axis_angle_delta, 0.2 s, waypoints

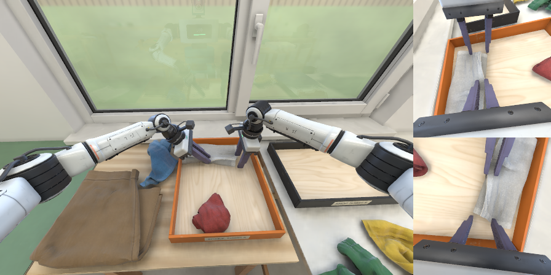R 583 -143 26, 10 8 -99, 99 5 11, 54. L 579 -1 35, 7 -62 -78, -100 -4 -6, 14. Base. Head 0 41. Camera 154 0 530, 75 0 -66, 0 -100 0

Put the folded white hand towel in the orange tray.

right position: 0.0 0.0 -0.1; rotation: -0.57 0.64 -0.52 0.2
left position: -0.1 2.0 -0.3; rotation: 0.98 0.18 0.08 3.1
base: 0.0 0.0 0.0
